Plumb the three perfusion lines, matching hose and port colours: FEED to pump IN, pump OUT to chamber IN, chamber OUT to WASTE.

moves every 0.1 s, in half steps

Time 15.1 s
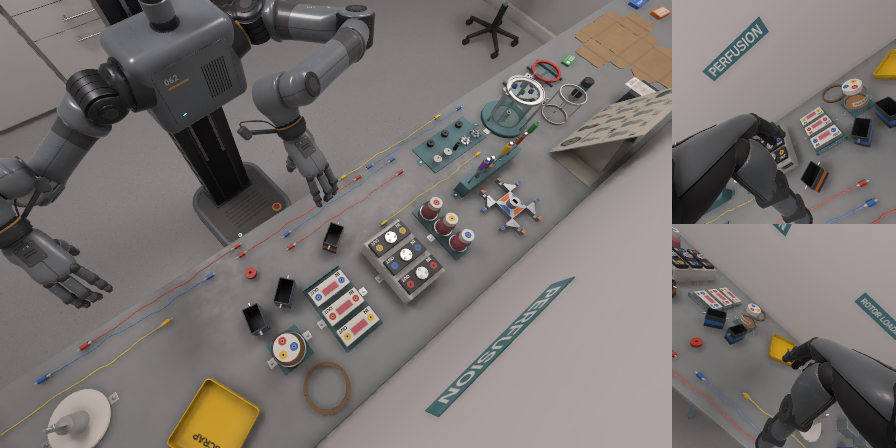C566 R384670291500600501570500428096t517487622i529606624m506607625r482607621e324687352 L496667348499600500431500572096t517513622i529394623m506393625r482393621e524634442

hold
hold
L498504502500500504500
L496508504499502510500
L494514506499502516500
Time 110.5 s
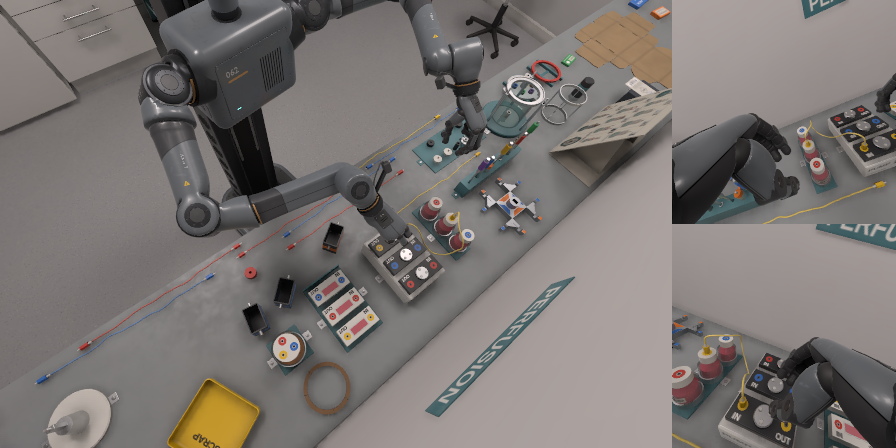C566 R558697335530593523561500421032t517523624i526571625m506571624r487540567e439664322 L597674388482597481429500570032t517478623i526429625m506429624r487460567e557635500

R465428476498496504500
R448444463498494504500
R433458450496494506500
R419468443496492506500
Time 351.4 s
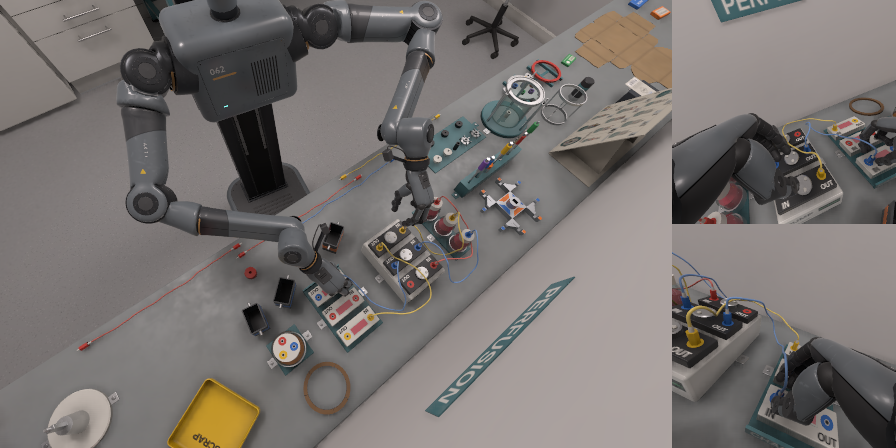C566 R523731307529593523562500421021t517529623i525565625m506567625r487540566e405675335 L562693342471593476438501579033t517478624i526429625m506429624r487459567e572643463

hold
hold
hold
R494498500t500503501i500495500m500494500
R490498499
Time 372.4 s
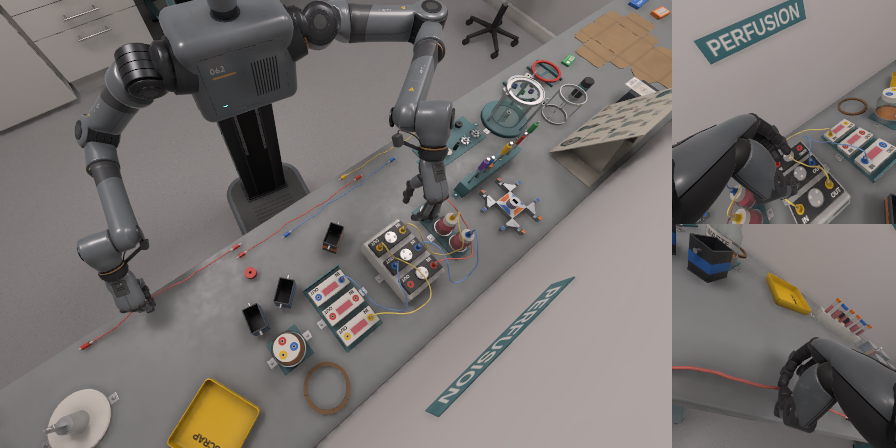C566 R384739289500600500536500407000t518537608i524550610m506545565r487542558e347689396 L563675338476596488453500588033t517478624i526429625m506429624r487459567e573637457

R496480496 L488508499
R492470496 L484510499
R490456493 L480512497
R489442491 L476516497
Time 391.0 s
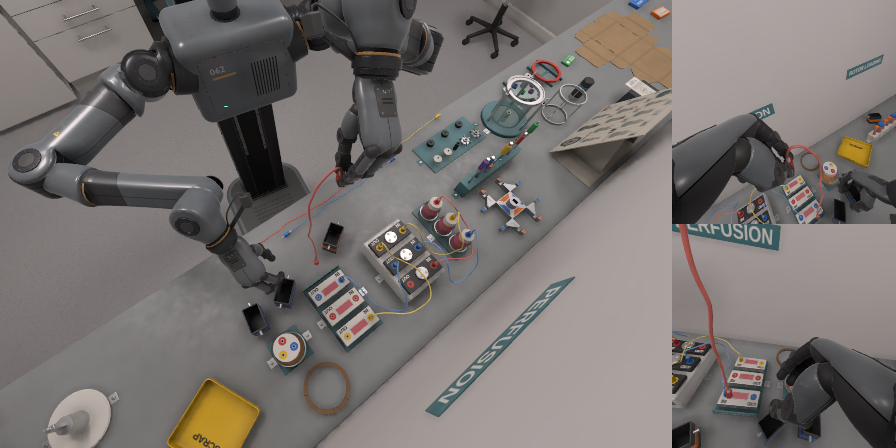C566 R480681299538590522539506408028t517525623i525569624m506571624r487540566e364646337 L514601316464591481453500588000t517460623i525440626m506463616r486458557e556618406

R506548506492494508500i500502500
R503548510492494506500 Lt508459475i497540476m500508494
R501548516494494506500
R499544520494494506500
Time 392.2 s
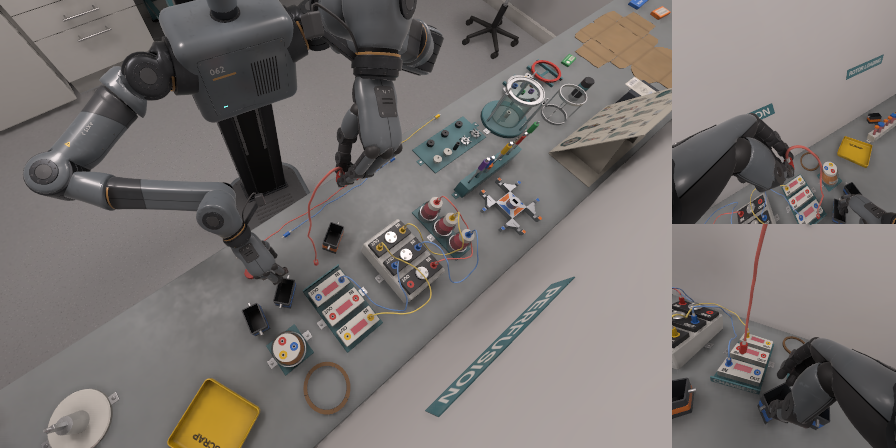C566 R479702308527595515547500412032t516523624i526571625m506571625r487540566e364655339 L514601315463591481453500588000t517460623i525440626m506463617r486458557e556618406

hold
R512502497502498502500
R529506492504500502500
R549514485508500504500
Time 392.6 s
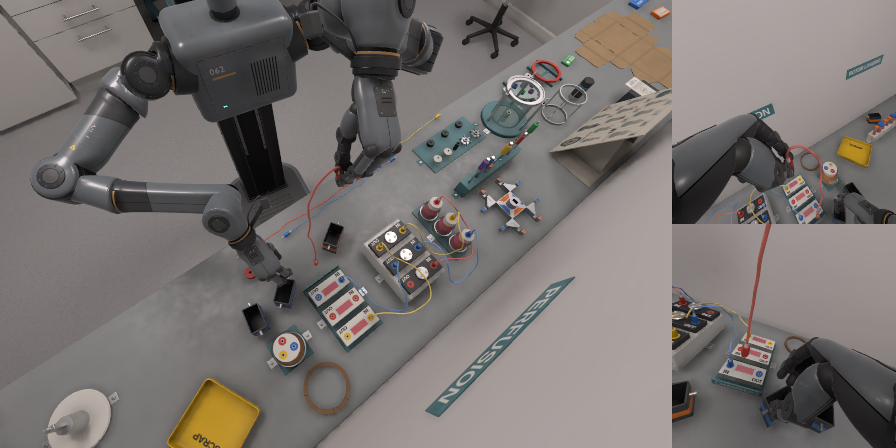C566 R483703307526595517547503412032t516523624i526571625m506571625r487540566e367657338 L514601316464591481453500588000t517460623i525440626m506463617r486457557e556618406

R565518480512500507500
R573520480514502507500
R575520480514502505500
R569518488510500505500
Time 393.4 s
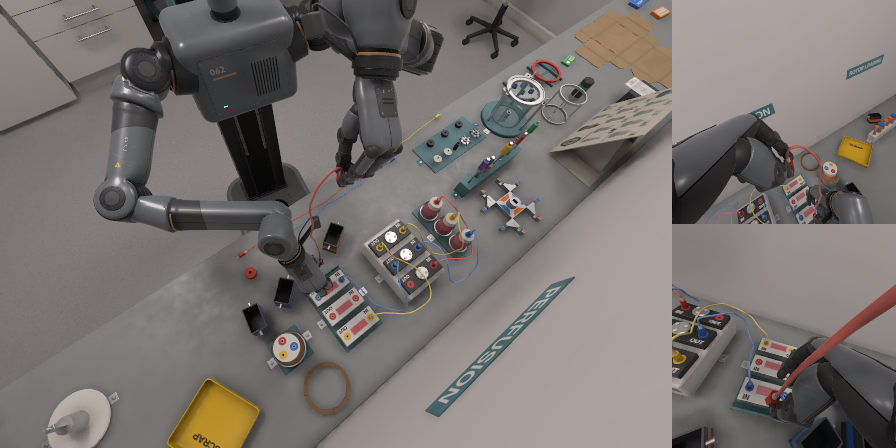C566 R508709304520593529546517413032t516523624i526571625m506571625r487540566e396663330 L514601316464591481453500588000t517460623i525440626m506463617r486458557e556618406

R513500509500500500500e512494497
hold
hold
hold
hold
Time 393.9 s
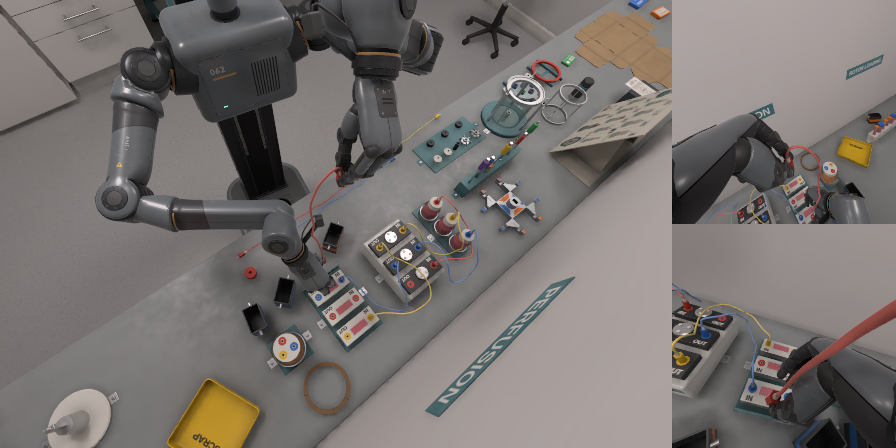C566 R509709305520593530546518413032t516523624i526571625m506571625r487540566e398662330 L514601315463591481453500588000t517460623i525440626m506463617r486458557e556618406

R494494502498500494500
R486488503497502488500
R474482506493502480500
R467476510492502473500
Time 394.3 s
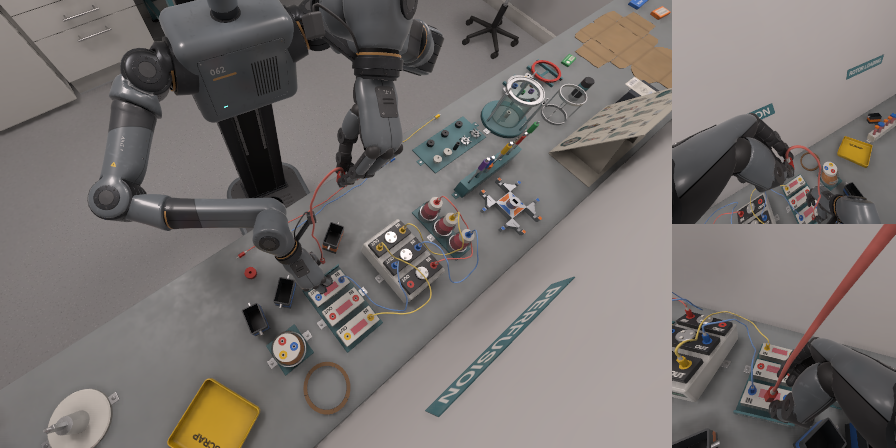C566 R507707305529592527547511412032t516523624i526571625m506571625r487540566e391664331 L514601315463591481453500588000t517460623i525440626m506463617r486457557e556618406

R471476514492500473500
R485480515493500478500
R505486514497500488500
R521492515498500496500 Lt507459475
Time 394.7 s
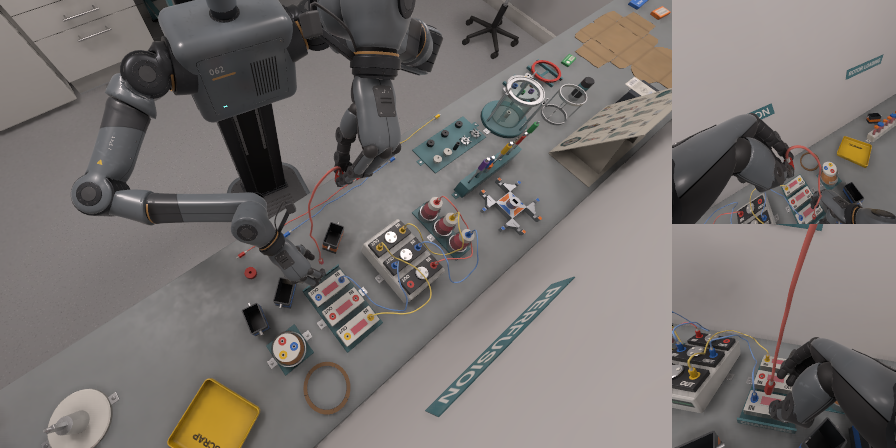C566 R504702308543587522547499412032t516523624i526571625m506571625r487540566e381667335 L513601316464591481453500588000t517460623i525440626m506463617r486457557e556618406

R523496511500500498500
R515498509 L502500502
L498500502
R500498502
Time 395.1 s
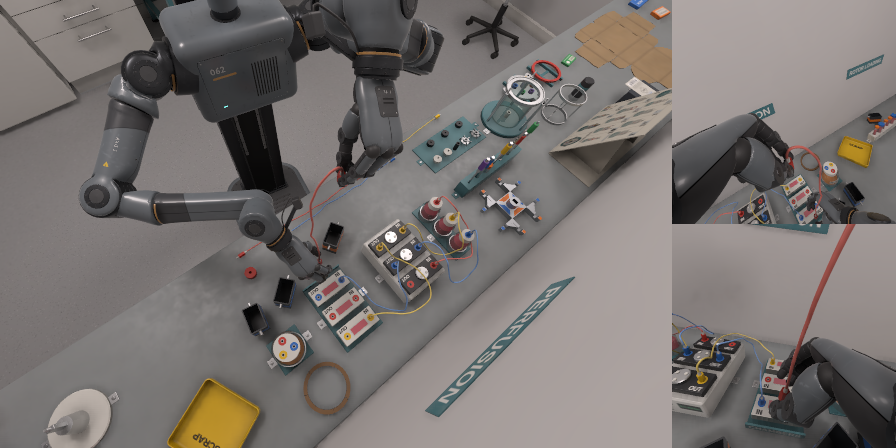C566 R507702310544587522547499412032t516523624i526571625m506571625r487540566e384668334 L514601316463591481453500588000t517460623i525440626m506463617r486458557e556618406

hold
hold
hold
hold
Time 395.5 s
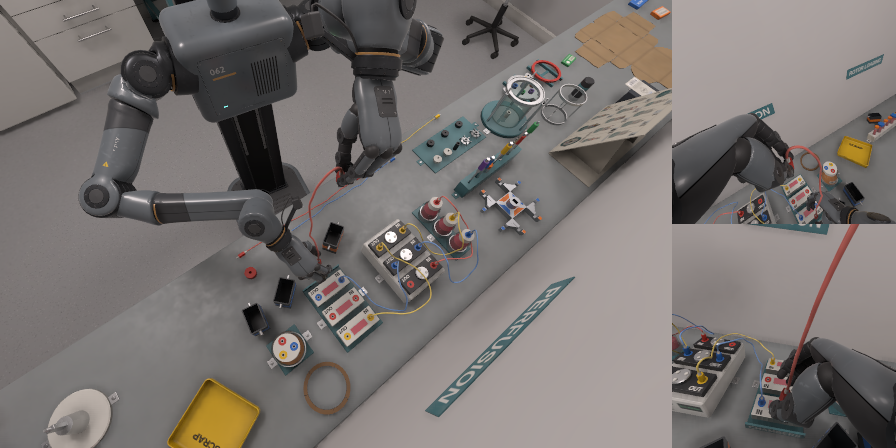C566 R507701310544587522547499412032t516523624i526571625m506571625r487540566e384668334 L514601316463591481453500588000t517460623i525440626m506463617r486458557e556618406

L500498500
hold
hold
hold
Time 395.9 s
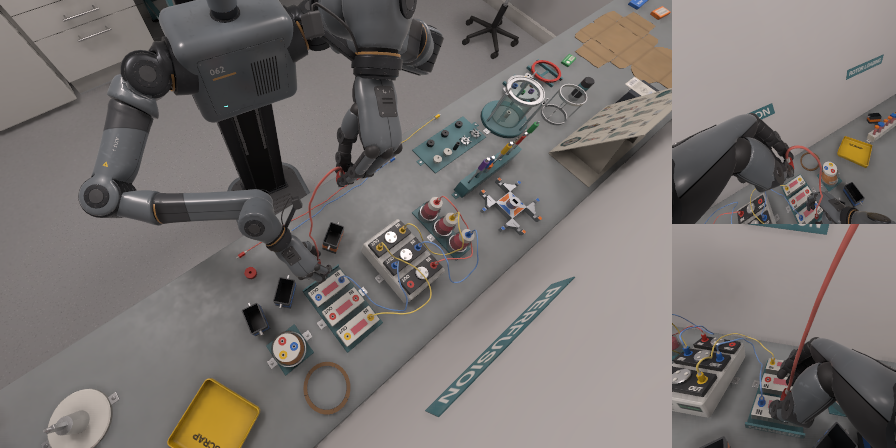C566 R507701310544587522547499412032t516523624i526571625m506571625r487540566e384668334 L514601316463591481453500588000t517460623i525440626m506463617r486458557e556618406

hold
hold
hold
hold
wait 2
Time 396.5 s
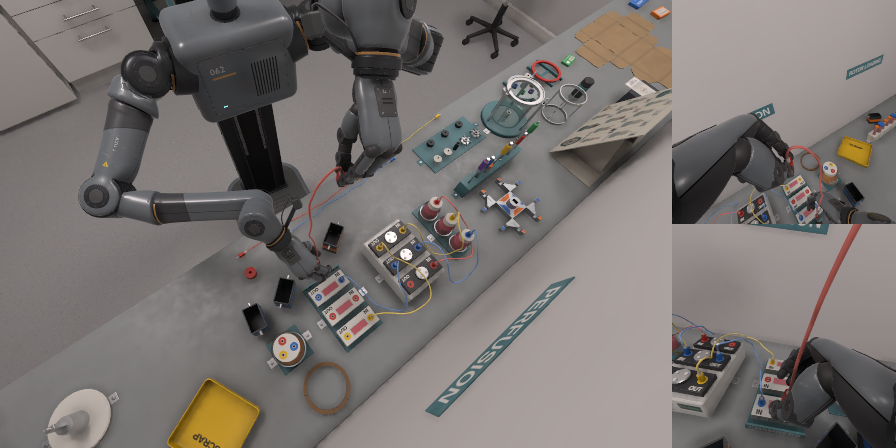C566 R507701310544587522547499412032t516523624i526571625m506571625r487540566e384668334 L514601316463591481453500588000t517460623i525440626m506463617r486458557e556618406

hold
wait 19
R496500500
R492500498
R486498497
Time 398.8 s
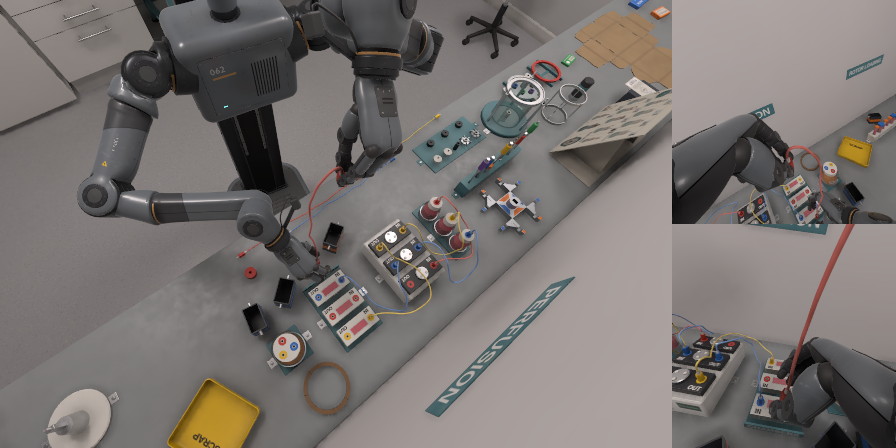C566 R506701310544587522547498412032t516523624i526571625m506571625r487540566e383668335 L514601316463591481453500588000t517460623i525440626m506463617r486458557e556618406

R482498497
R484500497
R490500497
R494500500
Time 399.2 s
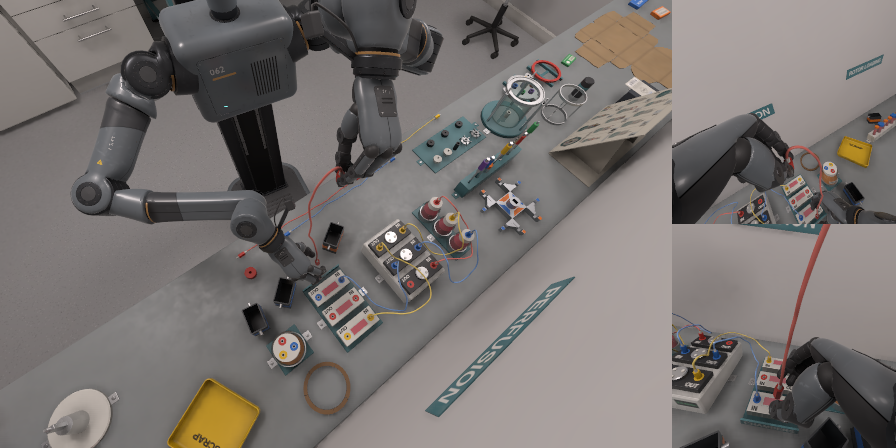C566 R503701309544587522547498412032t516523624i526571625m506571625r487540566e380667335 L514601316463591481453500588000t517460623i525440626m506463617r486457557e556618406

hold
hold
hold
R502500498500500506500t500506500i500495500m500494500
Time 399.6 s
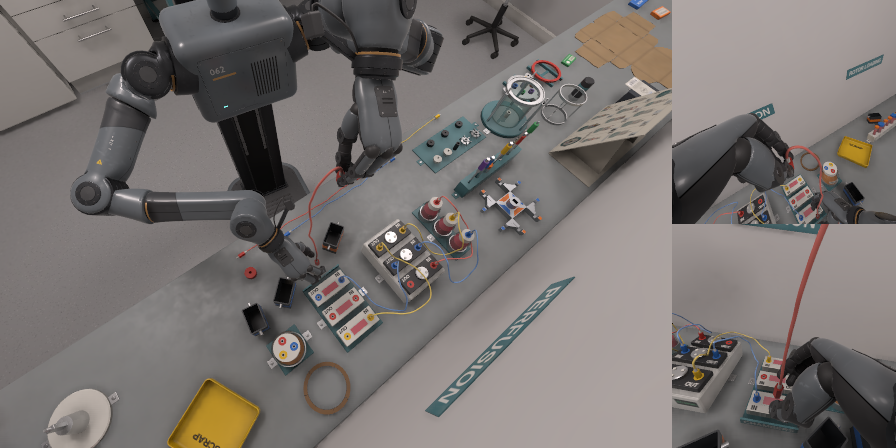C566 R503701309544587522547499412031t516523624i526571625m506571625r487540566e380667335 L514601316463591481453500588000t517460623i525440626m506463617r486458557e556618406

R504500498497500512500
R504500498m500494500
Rt500505500i500495500m500494500
Rt500505500i500495500m500494500
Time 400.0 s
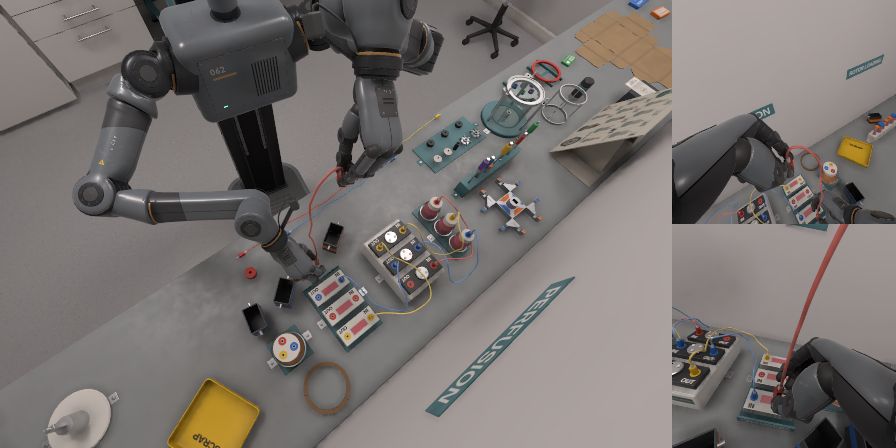C566 R504702309539590521547500412017t517530624i525565625m506563625r487540566e382666334 L514601316463591481453500588000t517460623i525440626m506463617r486458557e556618406

Rt500505500i500495500m500494500
Rt500505500i500495500m500494500
Rt500505500i500495500m500494500
Rt500505500i500495500m500494500
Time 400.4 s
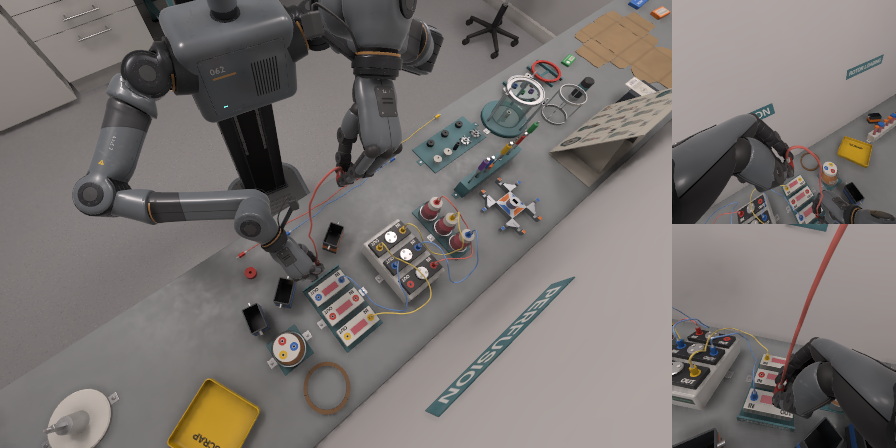C566 R504702309540589521547500412006t516535624i525560625m506555625r487540566e382666334 L514601316463591481453500588000t517460623i525440626m506463617r486458557e556618406

Rt501509497i500495498m500495497
Rt504528487i499486494m500488492r500500498
Rt508544473i498477488m500481486r500500497
Rt509544470i498472486m500482488
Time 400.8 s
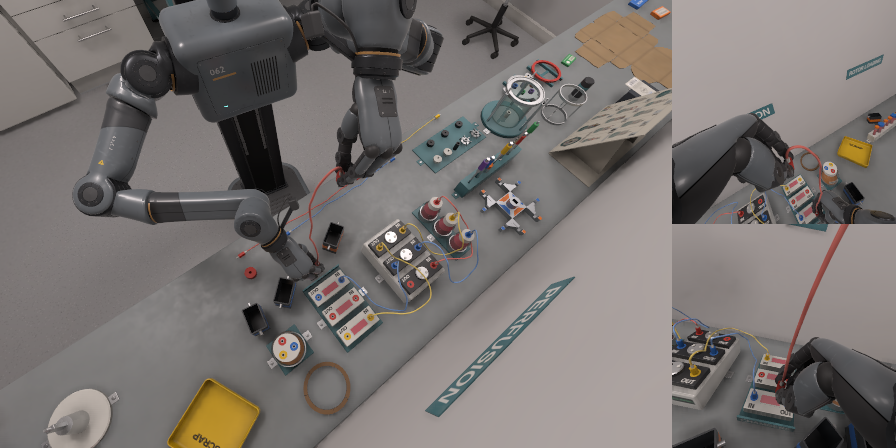C566 R504702309540589521547500412000t515541622i525561625m506547620r487540564e382666334 L514601316463591481453500588000t517460623i525440626m506463617r486458557e556618406

Rt510542472i498470485r500500497
Ri497469484r500500497
Ri497468484m500484490
Rr500500497
Rt510542472m500484489
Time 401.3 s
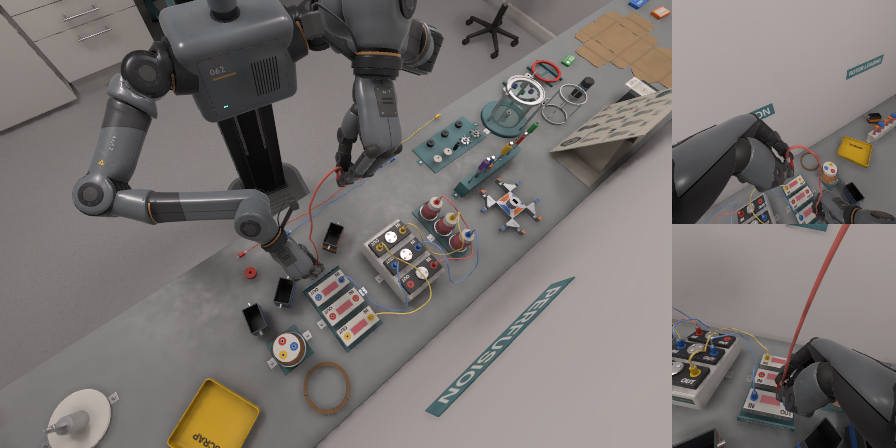C566 R504702309540589521547500412000t515541622i525561625m506546620r487540560e382666334 L514601316463591481453500588000t517460623i525440626m506463617r486457557e556618406

L500502500
R502494498i497467483m500484489r500501498 L506508498e506500506
R504488492500498502500 L516518499500498500500
R507476484 L530534498t506460476
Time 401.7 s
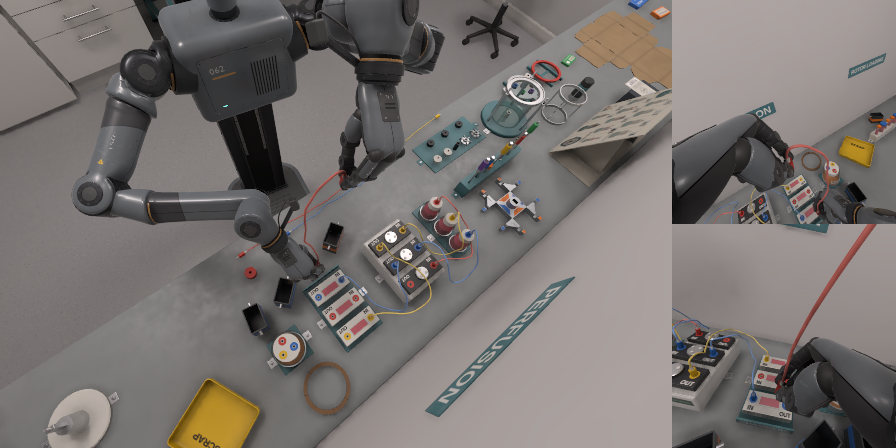C566 R504700308539590521547500412000t515541622i525561625m506546620r487541558e383665334 L516604315464591480453500588000t517460623i525440626m506463617r486458557e557618407

R509466481500496502500t511542472r500501499 L544550495502496502500
R512458475498494502500 L555564491502496502500
R512454469498494502500 L561572490500496500500
R512452469498494502500 L563572490500494500500
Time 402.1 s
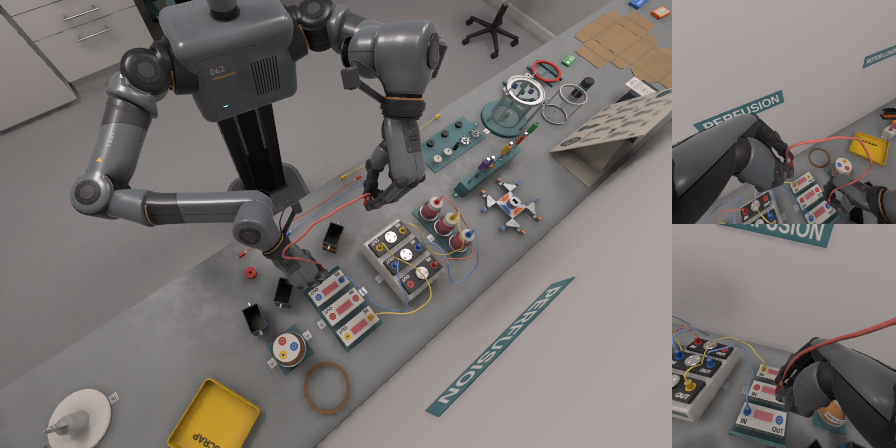C566 R506690301537590522551500414000t515541622i525561625m506545620r487542557e386660331 L528618313464591480450499586000t517460623i525440626m506463616r486458557e562627412

R512450471498494502500e519464485 L563572492500494500500
R512450471498496502500 L561574492500496500500
R512450469500496502500 L561572492500494500500e516530531
R514450469500494502500 L561572490500494500500
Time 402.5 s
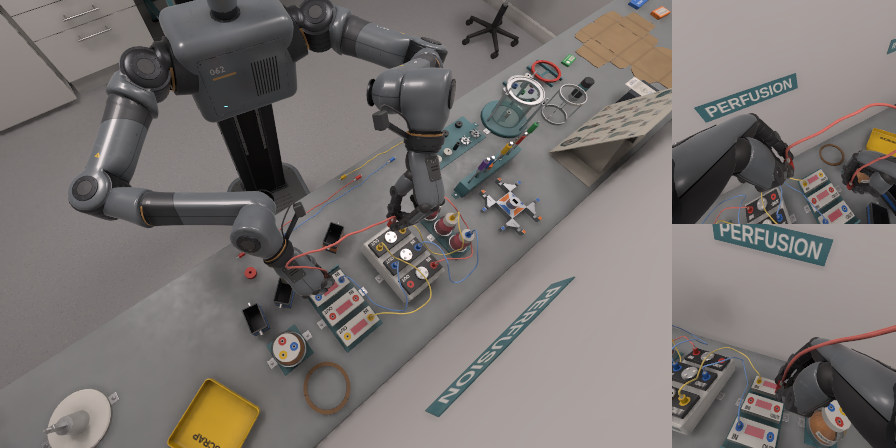C566 R509680295534591523554500416000t515541622i525561625m506545620r487542557e391653328 L542634311464591478446499584000t517460623i525440626m506463616r486458557e566635419

R512452469498494502500 L563572490500494498500
R512452469498494502500 L563574492
R512452471498494502500 L561572492500496500500
R512452471498496502500 L561572492500494500500
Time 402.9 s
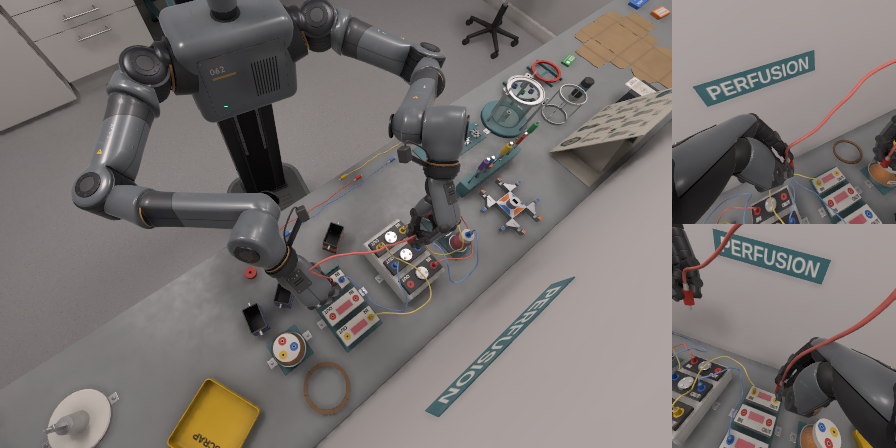C566 R512669288532592523558500419000t515541622i525561625m506545620r487542557e397647326 L556651308465591477443499582000t517460623i525440626m506463616r486457557e568642423

R512454471498496502500 L561572492500494500500
R510466475498494502500t511542473i497466482m500484489r500501499 L563572490500494500500
R507484478 L561574490500494500500
R505508484500498502500 L555576491
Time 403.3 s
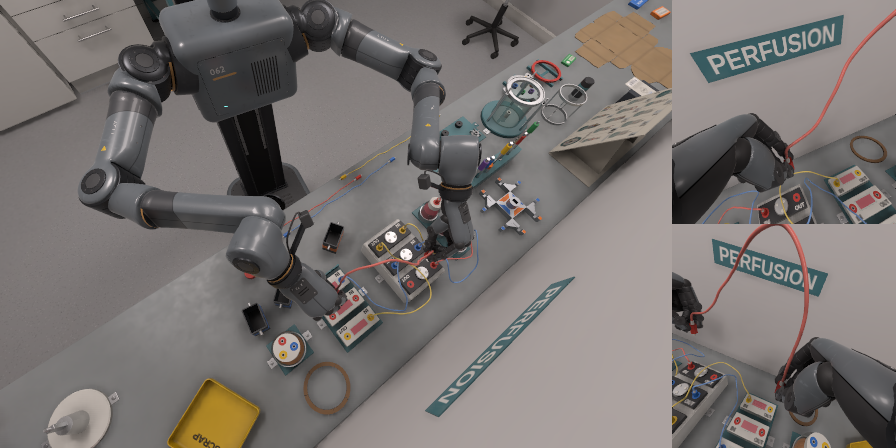C566 R514664282530593523561500421000t516541622i525560625m506545620r486543556e403643325 L570667306466591476440498580000t517460623i525440626m506464616r486458557e568648425

R503530490 L547578493500496500500e498522504
R502546496 L534584494
R500554500 L522590497
R500552502 L510598501
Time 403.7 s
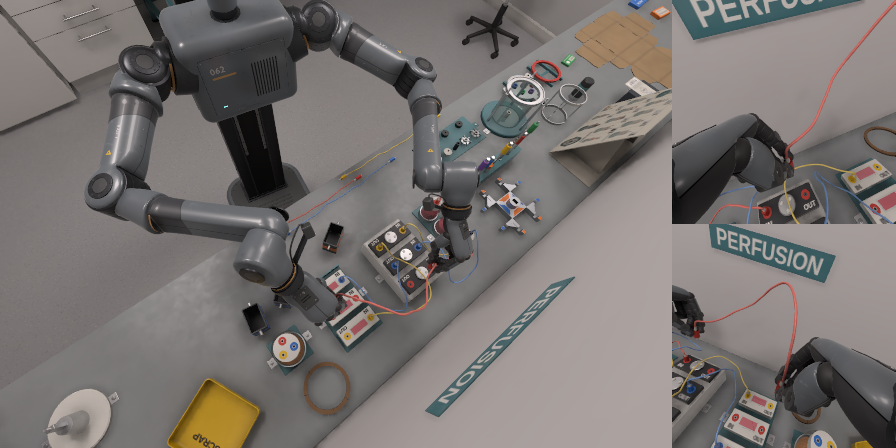C566 R514674281529593523561500421000t516541622i525560625m506545620r486543556e403647326 L577687305466591476439498579000t517460623i525440626m506464616r486457557e567655426

R500546500 L500600500
R500540500e492512504 L500594502
R498534500 L498584502
R498526500 L498568502
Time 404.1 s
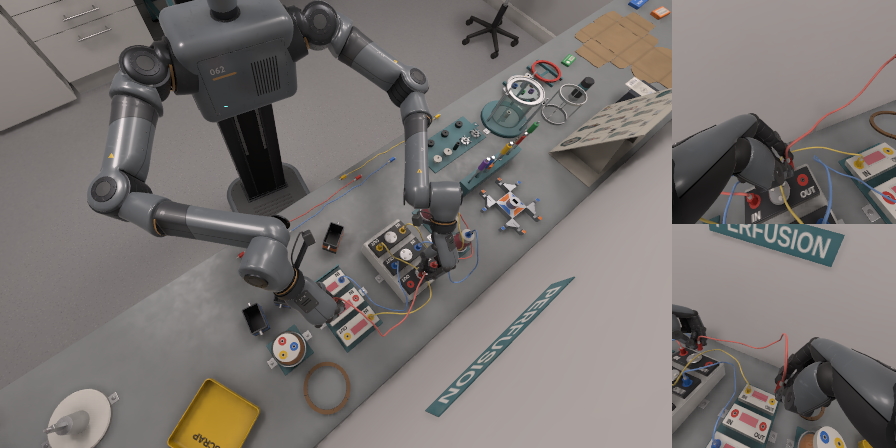C566 R514682281529593523561500421000t516541622i525560625m506545620r486543556e402650326 L577707305466591476439498579000t517460623i525440626m506464616r486457557e565663426

R500518500i497465481 L498552500
R500512500 L500532500
L500520500
hold
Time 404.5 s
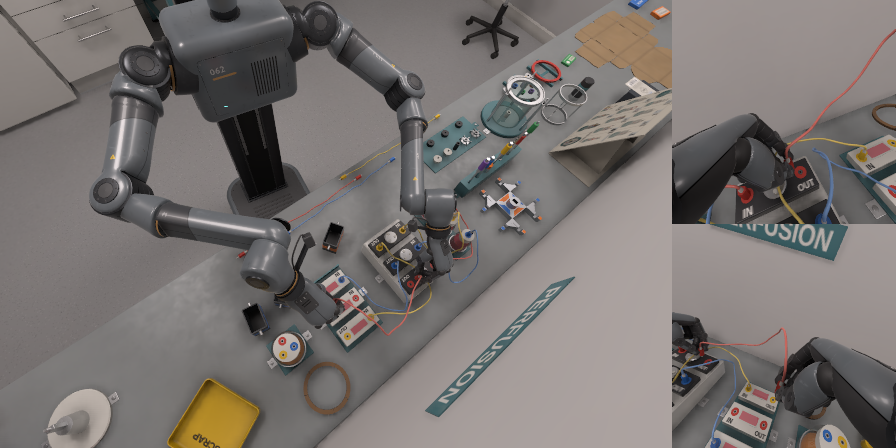C566 R514685281529593523561500421000t516541622i525560625m506545620r486543556e402652327 L577714305467591476438498579000t517460623i525440626m506464616r486457557e563667426

hold
hold
R498500500
hold
R500500500 L498500500
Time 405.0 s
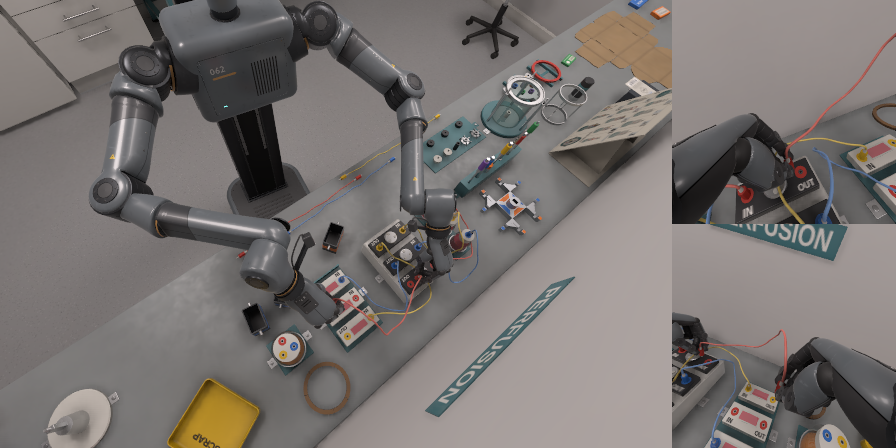C566 R514685281529593523561500421000t516541622i525560625m506545620r486543556e402652327 L577714305467591476438498579000t517460623i525440626m506464616r486457557e563667426

L494504498496500500500
L488510493494500498500
L487512491492500498500e498508502
L487514491492500498500
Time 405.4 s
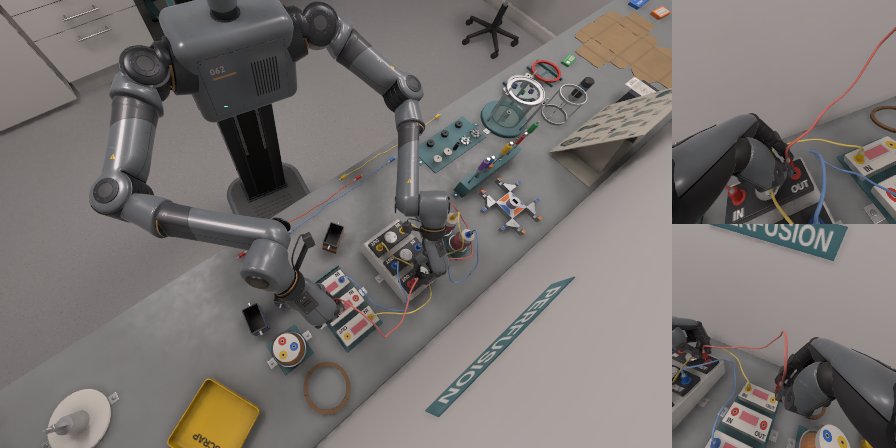C566 R514685281529593523561500421000t516541622i525560625m506545620r486543556e402652327 L575716303468590472438503579000t517460623i525440626m506464616r486457557e563668426

L490512493494500498500
L494512498
L500512500498500500500
L500514502
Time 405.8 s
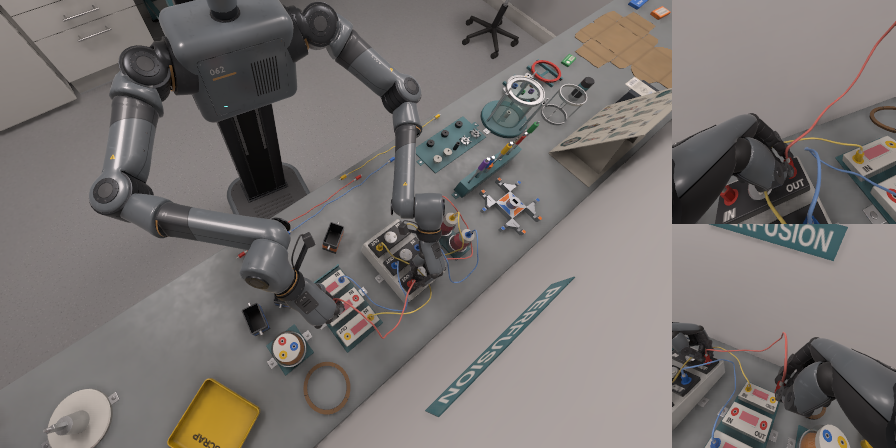C566 R514685281529593523561500421000t516541622i525560625m506545620r486543556e402652327 L574718303469590470438505579000t517460623i525440626m506464616r486457557e562670427

L500514502
Rt512542473i497464480 L498518502
L498526504
L498530504
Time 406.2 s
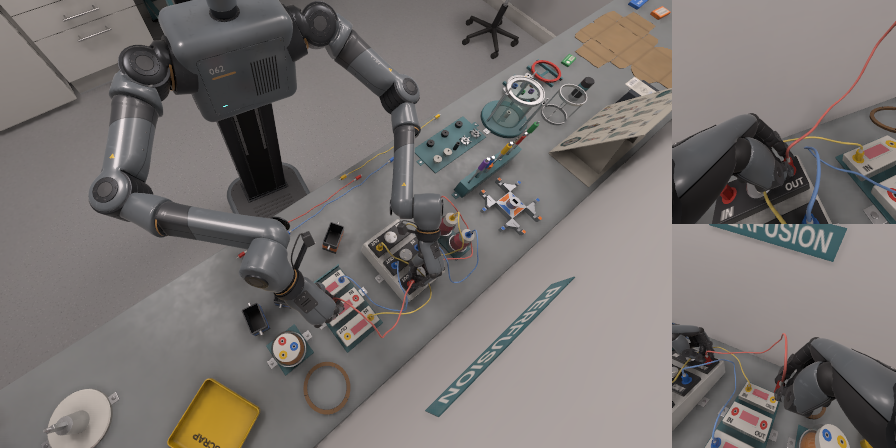C566 R514684282530593523561500421000t517541622i525561626m506542619r486543556e402652327 L574720303469590468438506578000t517459623i525440626m506464616r486457557e561671427

L498532504
L498534504
Rt509541474i497462479m500491493 L500534504t509455468i497534483
hold
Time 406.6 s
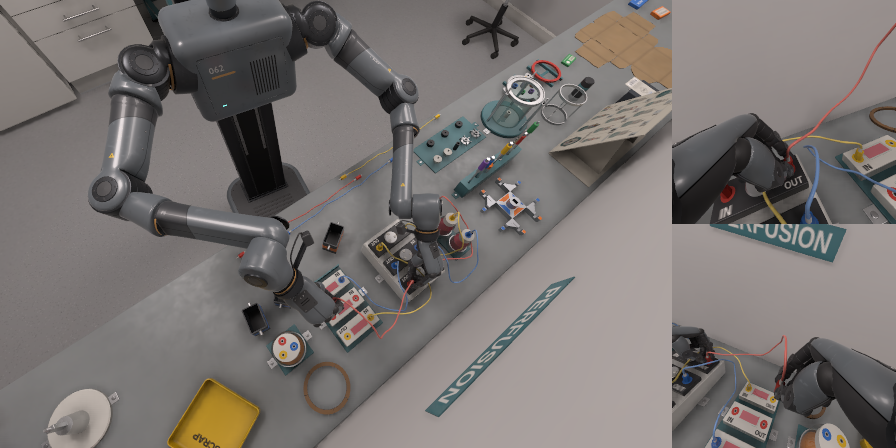C566 R514684282530593523561500421000t517542622i525562626m506538617r486543556e402652327 L573720303469589468438507578000t517457622i525438627m506464616r486457557e561672427

hold
Lt508459471
hold
hold
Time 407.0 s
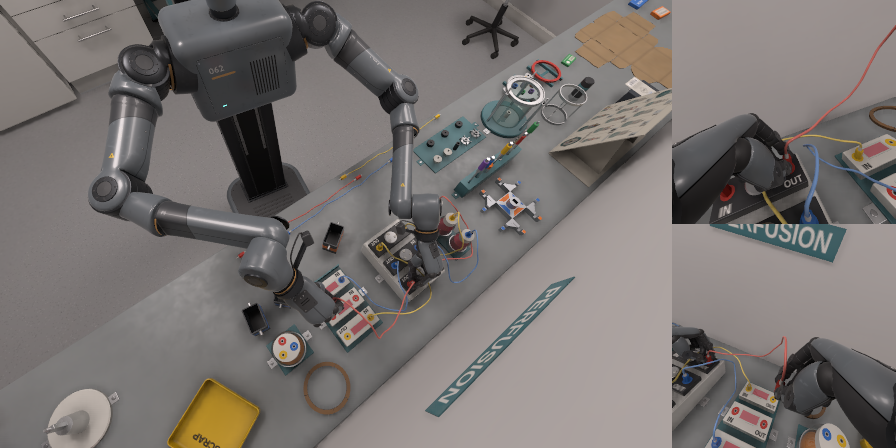C566 R514684282530593523561500421000t517542622i525562626m506538617r486543556e402652327 L573720303469589468438507578000t517455621i525437627m506464616r486457557e561672427

hold
L502530506
L502536506
L502540504
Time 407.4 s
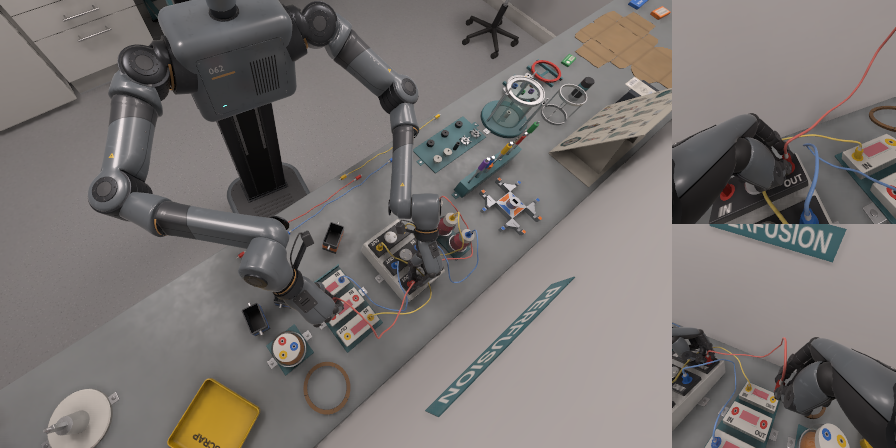C566 R514684282530593523561500421000t517542622i525562626m506538617r486543556e402652327 L573721303469589467438507578000t517455621i525436627m506464616r486457557e561672427

Rt509540475i497462478
hold
L500532504
hold
L502530502
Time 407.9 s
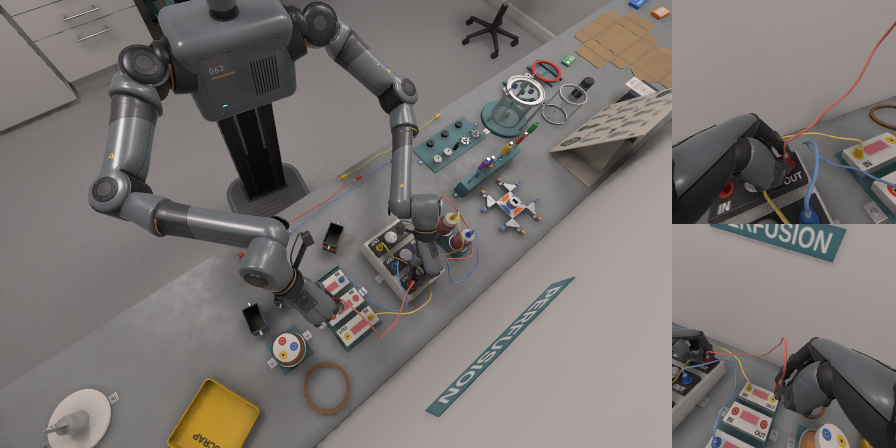C566 R514684282530593523561500421000t517542622i525562626m506538617r486543556e402652327 L573722303469589467438507578000t516454620i525436627m506464616r486457557e561673427

L500522502
L500512502
L500504500
L500496500
